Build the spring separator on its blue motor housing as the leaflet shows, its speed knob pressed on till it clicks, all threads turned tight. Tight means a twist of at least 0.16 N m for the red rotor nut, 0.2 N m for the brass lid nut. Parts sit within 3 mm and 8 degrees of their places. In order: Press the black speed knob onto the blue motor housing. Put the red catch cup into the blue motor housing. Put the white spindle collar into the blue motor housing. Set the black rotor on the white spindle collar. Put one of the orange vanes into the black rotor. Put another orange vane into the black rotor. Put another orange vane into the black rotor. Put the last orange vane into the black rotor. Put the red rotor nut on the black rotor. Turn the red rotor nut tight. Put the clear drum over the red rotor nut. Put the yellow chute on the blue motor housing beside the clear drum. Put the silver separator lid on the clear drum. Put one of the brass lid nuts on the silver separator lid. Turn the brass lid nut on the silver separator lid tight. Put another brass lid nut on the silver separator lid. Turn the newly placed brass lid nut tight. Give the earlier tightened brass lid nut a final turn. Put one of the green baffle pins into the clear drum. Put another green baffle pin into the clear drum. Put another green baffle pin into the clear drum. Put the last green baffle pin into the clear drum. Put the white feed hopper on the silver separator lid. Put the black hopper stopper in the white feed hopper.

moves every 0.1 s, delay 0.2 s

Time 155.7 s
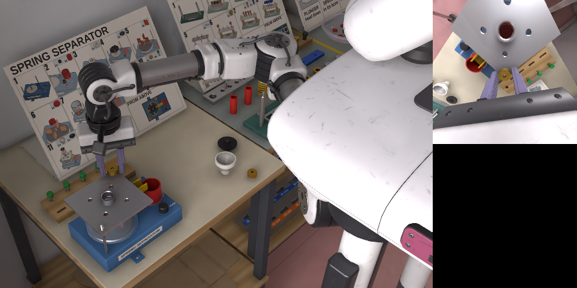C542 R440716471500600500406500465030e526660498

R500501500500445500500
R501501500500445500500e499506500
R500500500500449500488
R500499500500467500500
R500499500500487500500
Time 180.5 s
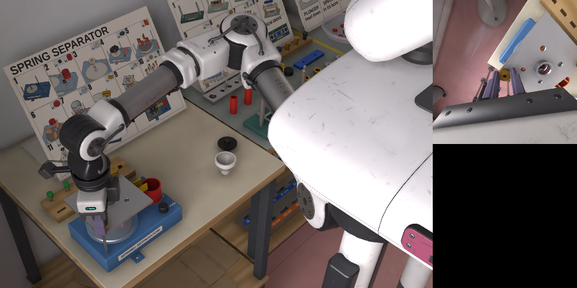C542 R440716432500600500515500599023e508644489

R499502500500557500500
R499502500500557500500e499498499
R499501500499557500500e500506502
R499501500499556500500
R499501500500556500500
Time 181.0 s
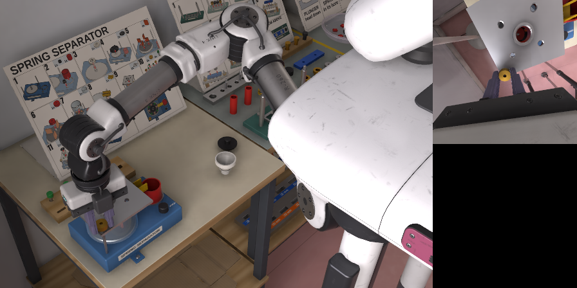C542 R440717432500600500593500537023e509640488

R499501500500553500510
R499501500500535500507
R499501500500511500500
R499501500500481500500e499509503
R500501500500457500500
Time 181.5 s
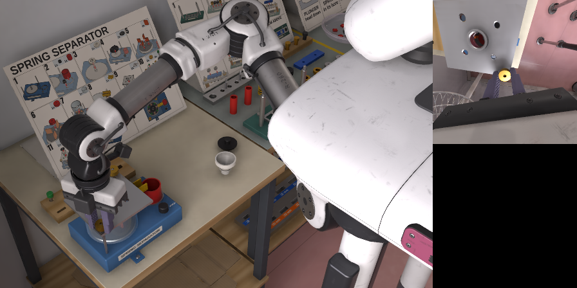C542 R440717432500600500590500457030e508636486

R500500500500447500500
R500500500500446500500
R500500500500446500500
R500500500500445500500
R500500500500445500500
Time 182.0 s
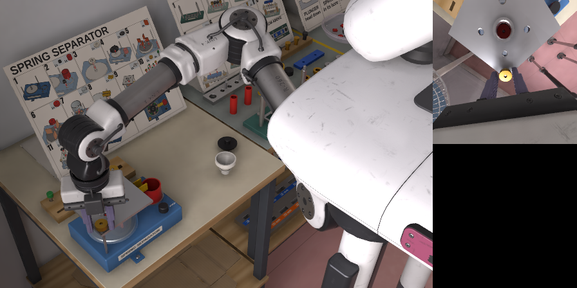C542 R439717432500600500593500536030e508643488

R500500500500446500500
R501500500500446500500
R500501500500445501500
R500500500500445501500
R500500500500446500500e500513503
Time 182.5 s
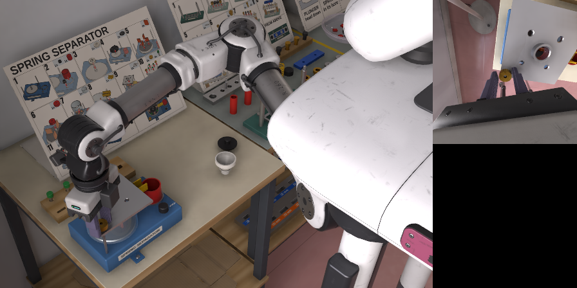C542 R439717432501600500529500596030e508647490

R500500500500446500500
R500501500500445500500
R500500500500445500500
R500500500500446500500
R500500500500446500500
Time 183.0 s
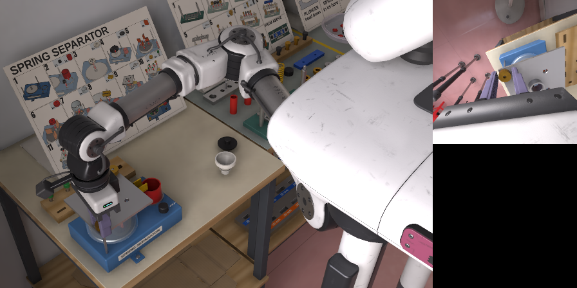C542 R439717432500600500426500568030e508654491

R500500501500445500500
R500500500500445500500
R500500500500446500500
R500500500500446500500
R500500500500446500500
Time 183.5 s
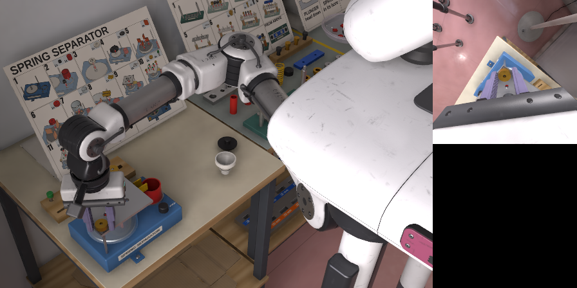C542 R439717432500600500401500483030e507657491

R500500500500445500500
R500501500500445500500
R500501500500446500500
R500500500500446500500
R500500500500445500500e500508501
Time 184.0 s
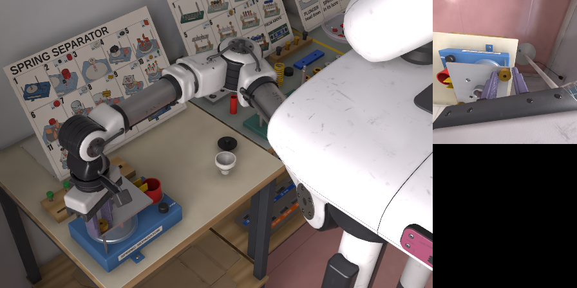C542 R439717432500600500472500404030e507661492

R500500500500449500488
R500500500500467500500
R500500500500487500500
R500500501500497500500
hold
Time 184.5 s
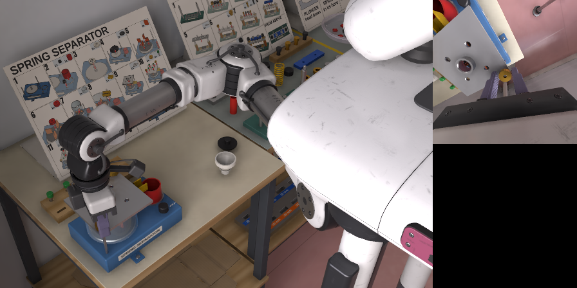C542 R439717432500600500547500412024e507663492

R500500500500500500492
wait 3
R500500501500523500500
R500500501500545500500
R500500500500554500500
R500500500500555500500
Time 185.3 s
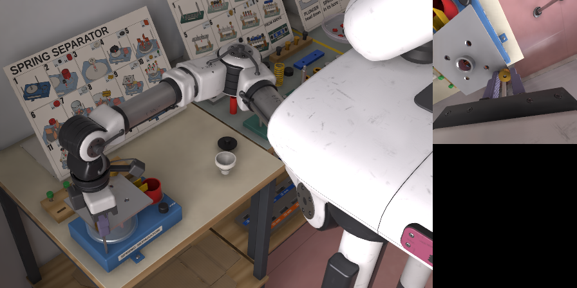C542 R439717432500600500530500404023e507662492

R500500500500555500500e499497499
R500500500500554499500
R500500500500554499500
R500500500500555500500
R500500500500555500500
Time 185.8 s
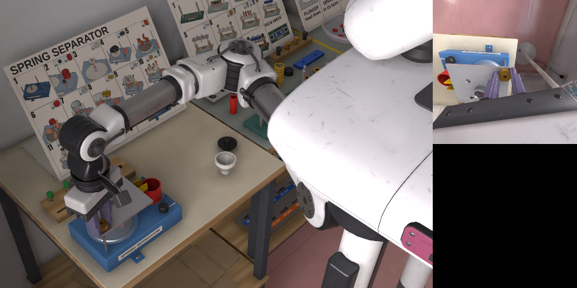C542 R439717432501600500435500424023e507660492

R500499500500554500500
R500499500500554500500
R500499500500555499500
R500499500500555499500
R499499500500555500500e499494498
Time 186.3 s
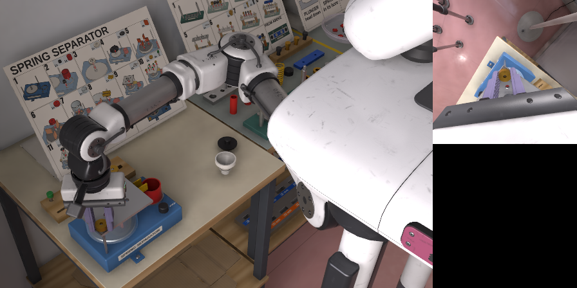C542 R440717432500600500401500515023e508655491

R499499500500554500500
R499499500500554500500
R499499500500555500500
R499499500500555500500
R499499500500555500500
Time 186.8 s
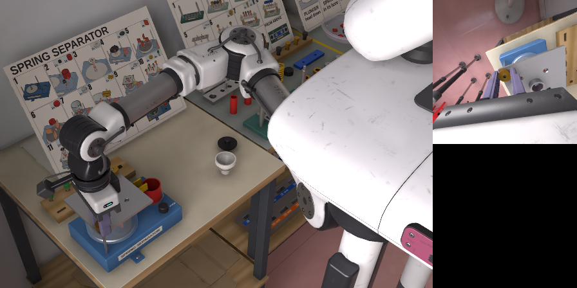C542 R440717432500600500460500592023e508651491

R499499500500554500500
R499499500500554500500
R499499500500555500500e499492497
R499499500500555500500
R499499500500554500500
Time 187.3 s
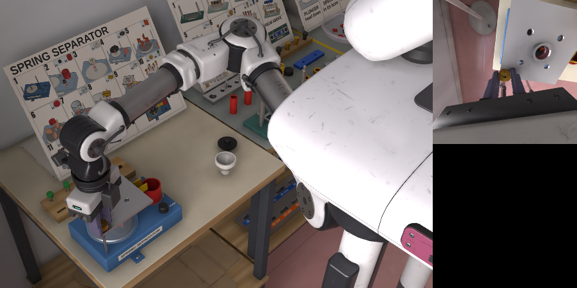C542 R440717432500600500557500582023e508646489

R499499500500554499500
R499499500500555500500
R499499500500555500500
R499499500500551500510
R499499500500533500507
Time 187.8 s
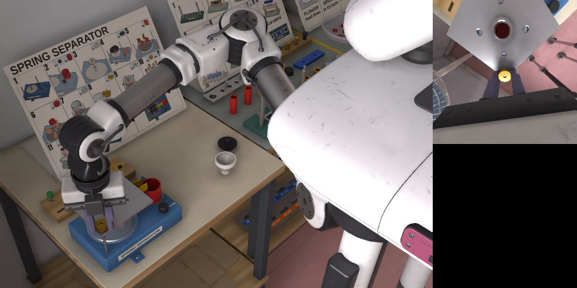C542 R440717432500600500600500495023e508639487

R499499500500510500500
R500499500500481500500
R500500500500457500500
R500500500500447500500e499517506
R500500500500445500500
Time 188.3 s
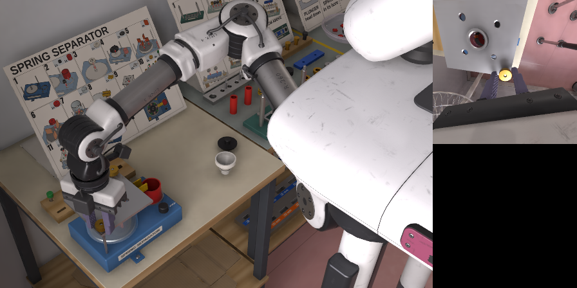C542 R439717432500600500595500468030e508637487

R501500500500445500500
R501501500500446500500
R500500500500446500500
R500500500500446501500
R500500500500445501500
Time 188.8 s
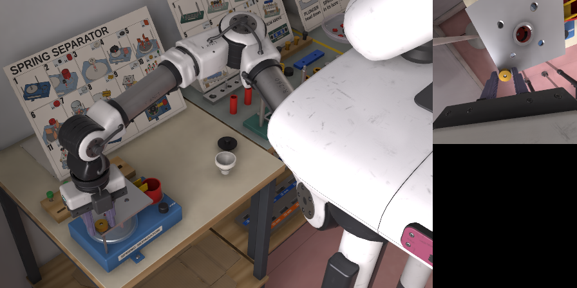C542 R440717432501600500578500563030e508645489

R500500500500445500500
R500500500500446500500
R500500500500446500500
R500500501500445500500e500511502
R500501500500445500500
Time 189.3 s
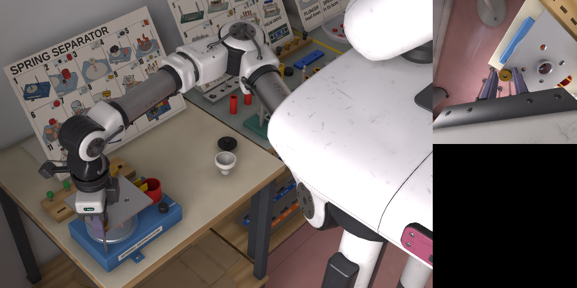C542 R439717432500600500478500598030e508651491

R500501500500446500500
R500500500500446500500
R500500500500446500500
R500500500500445500500
R500500500500445500500
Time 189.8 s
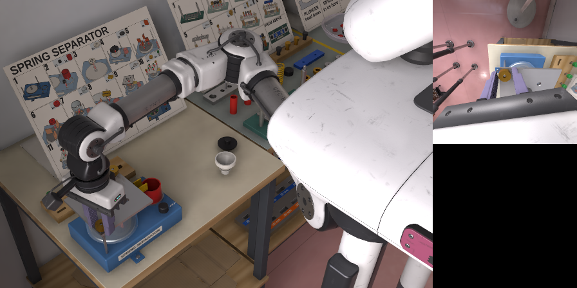C542 R439717432501600500406501533030e507656491

R500500500499446500500
R500500500499446500500
R500500500500445500500
R500500500500445500500
R500500500500446500500
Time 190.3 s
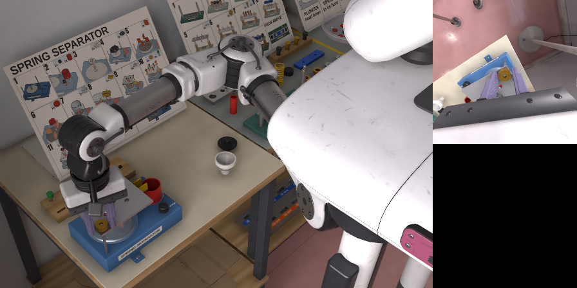C542 R439717432501600500422500438030e507659492

R500500500500446501500
R500500500500445501500e499509500
R500500500500445500500
R500500500500449500488
R500500500500467500500
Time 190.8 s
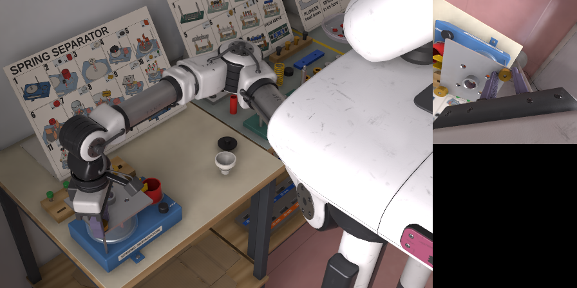C542 R440717432500600500512500401030e507663492

R500500500500487500500
hold
hold
hold
hold
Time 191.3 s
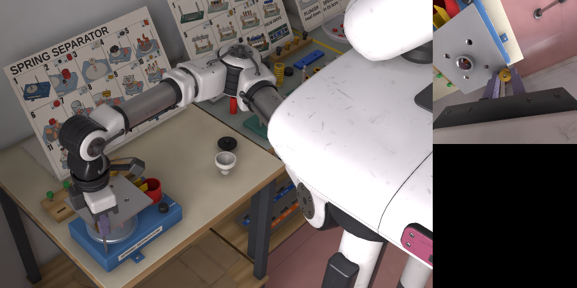C542 R439717432500600500550500413024e507663492

R500500500500522500490
R500500500500545500500
R500500500500554500500
R500500500500554500500
R500500500500554499500
R500500500500555499500e499496499
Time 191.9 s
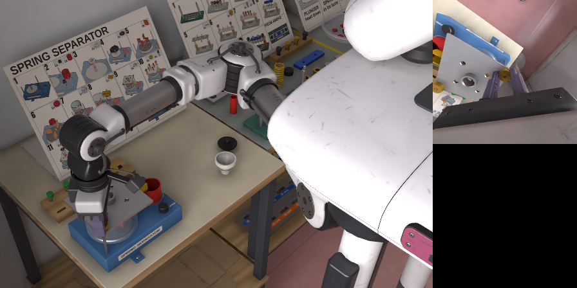C542 R439717432500600500490500401024e507662492

R500500500500555500500
R500500500500554500500
R500500500500554500500
R500500500500555499500
R500500500500555499500e499496499
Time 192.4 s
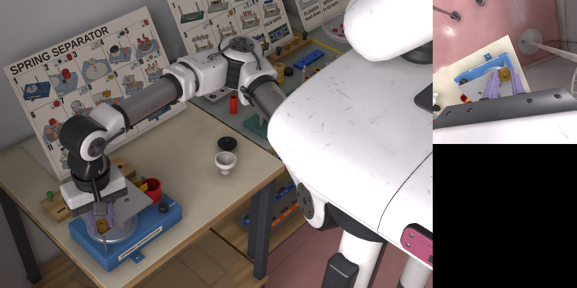C542 R440717432500600500406500465024e508658492

R500500500500554499500
R500500500500554499500
R500500500500555499500
R499500500500555499500
R499500500500554499500
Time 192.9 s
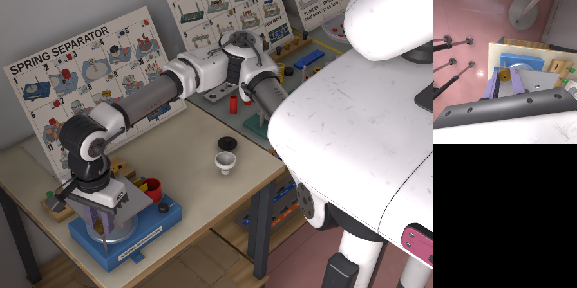C542 R440717432500600500421500561024e508654491

R499500500500554500500
R499500500500555500500
R499500500500555500500e501493499
R499499500500554500500
R499499500500554500500
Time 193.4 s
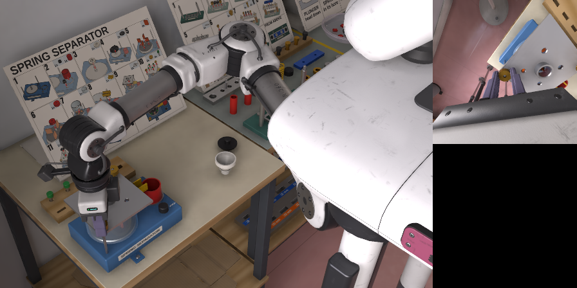C542 R440717432500600500500500600024e508650490

R499499500500555500500
R499499500500555500500
R499499500500554500500
R499499500500554500500e499489496
R499499500500555500500
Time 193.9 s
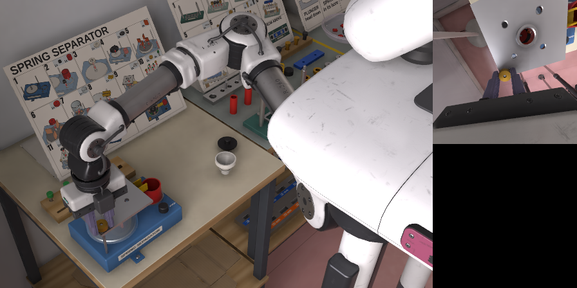C542 R440717432500600500585500553024e508645489

R499499500500555500500
R499499499500551500510
R499499499500533500506
R499499500499510500500
R500499500500481500500
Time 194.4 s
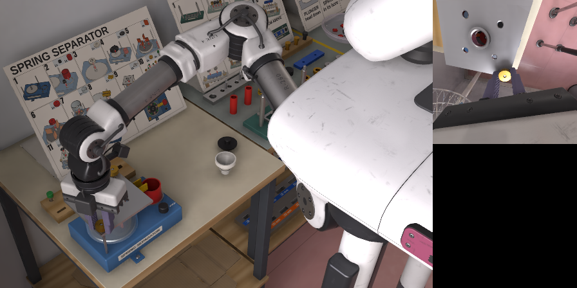C542 R440717432500600500592500461024e508638487

R500500500500457500500e499514505
R500501500500447500500
R500501500500446500500
R500500500500445500500
R500500500500445500500
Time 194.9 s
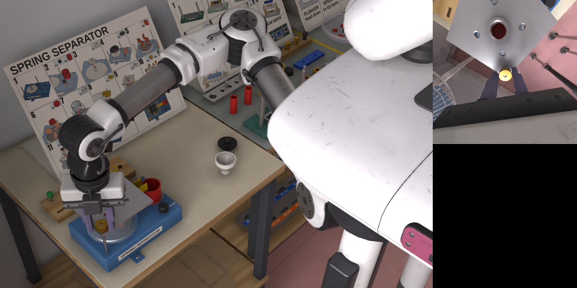C542 R439717432500600500596500527030e508643489

R500500500500446500500
R500500500500446501500
R500500500500445501500
R501500501500445500500e500513503
R500500500500446500500
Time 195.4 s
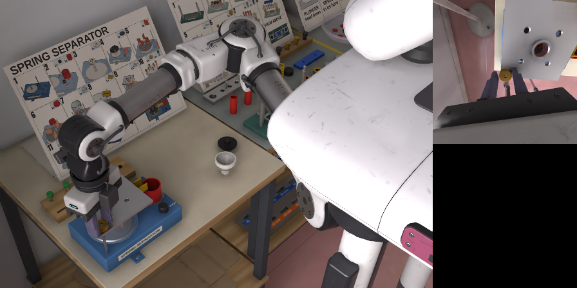C542 R439717432500600500528500596030e508648490

R500500500500446500500
R500500500500445500500
R500500500500445501500
R500500500500446501500
R500500500500446500500
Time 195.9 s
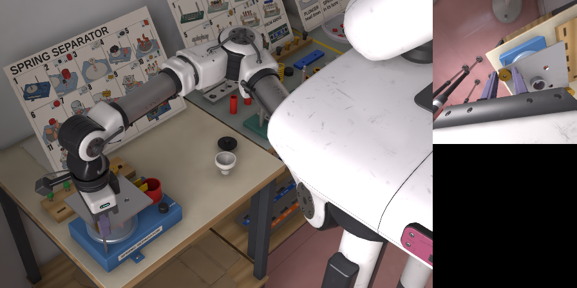C542 R439717432501600500441500581030e508653491

R500500500500445500500
R500501500500445500500
R500501500500446500500
R500500500500446500500e498510500
R500499500500446500500
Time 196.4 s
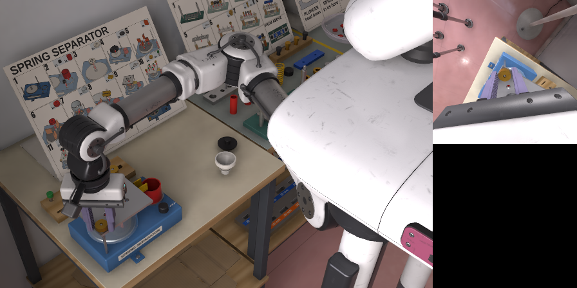C542 R439717432500600500401500483030e507657491

R500500500500445500500
R500500500500445500500
R500500500500446500500
R500500500500446500500
R500500500500445500500
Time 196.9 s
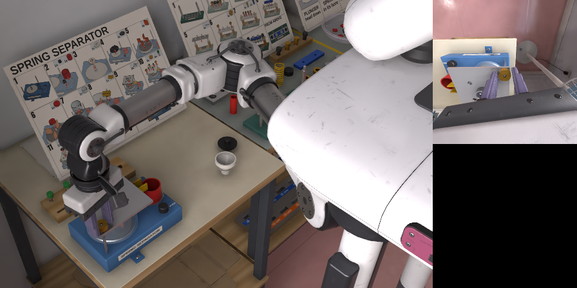C542 R439717432500600500462500407030e507661492

R500500500500445500500
R500500500500449500488
R500500500500467500500
R500500500500487500500
hold
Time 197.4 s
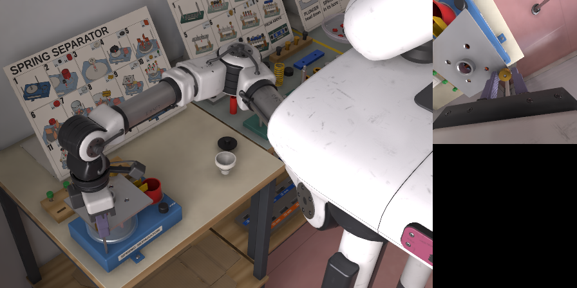C542 R439717432501600500545500411030e507663492

hold
R500500500500500500500
hold
R500500500500500500491
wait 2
R500500500500522500500e500502500
R500500500500545500500
R500500500500554500500
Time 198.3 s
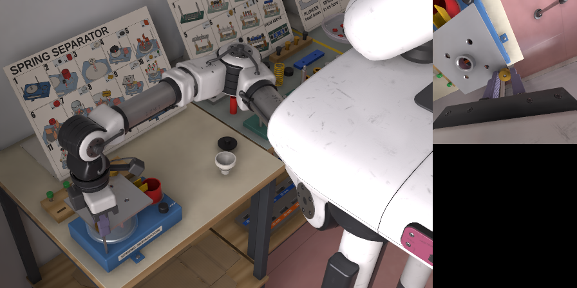C542 R439717432501600500539500408024e507663492

R500500500500554500500
R500500500500555500500
R500500500500555500500
R500500500500554500500e499497499
R500500500500554500500
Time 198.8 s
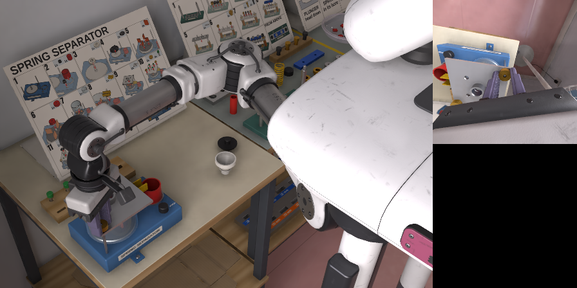C542 R439717432500600500443500418024e507660492

R500500500500555499500
R500500500500555499500
R500500500500554500500
R500500500500554500500
R500500500500555499500
